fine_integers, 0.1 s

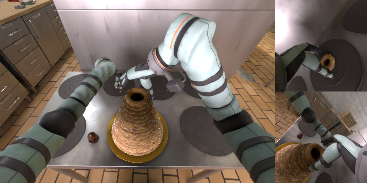R 456 3 245, 1 2 -100, 34 94 2, 81, tips 12 -10 103, 18 88 105, 4 89 106. L 747 114 30, 2 0 -100, -99 16 -2, 78, tips 13 6 105, 18 -85 106, 3 -85 105. Base. Head 0 33. Camera 205 0 517, 69 0 -72, 0 -100 0
45557,329,24525,5427,30862,296,8060,1225,-965,10331,1814,8797,10450,365,8854,10569,74728,11397,2971,-20258,23841,-211,7830,1264,605,10460,1768,-8472,10556,335,-8499,10499,0,0,0,1,5733

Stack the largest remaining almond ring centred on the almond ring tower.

46380,-741,26169,5563,30847,288,8060,1227,-993,10398,1804,8829,10517,373,8811,10561,74714,11408,2915,-20264,23842,-196,7828,1274,613,10471,1765,-8514,10553,329,-8477,10501,16,1,-1,7,5737
